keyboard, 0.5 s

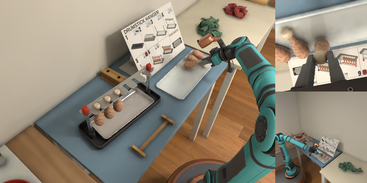R 347 748 922, -56 71 43, -61 0 -79, 24. Camera 838, 0 73 69, 100 0 0

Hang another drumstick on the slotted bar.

> a43 r59 s57 i5 e1 j6 x2
